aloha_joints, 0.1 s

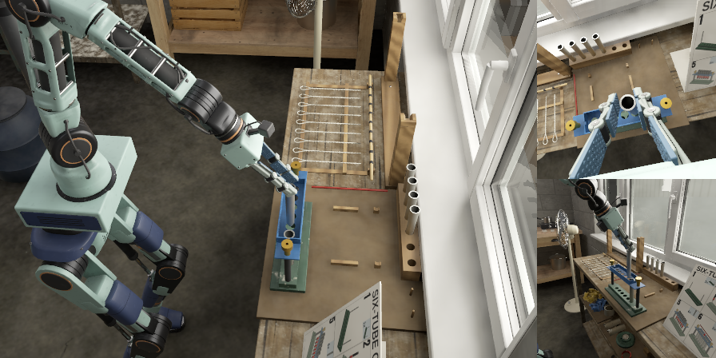R joints -41 5 -52 123 31 20 144, 549 -56 1117, 60 1 -80, 1 -100 0, 26. Torso joints 386. Base. Camera 637 -850 2017, -11 66 -74, 99 12 -4
[-0.711, 0.081, -0.909, 2.148, 0.535, 0.349, 2.507, 0.19, 0.386, 0.000, 0.000, 0.000]

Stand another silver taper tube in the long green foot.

[-0.575, 0.148, -0.779, 2.199, 0.811, 0.276, 2.248, 0.13, 0.386, 0.000, 0.000, 0.000]
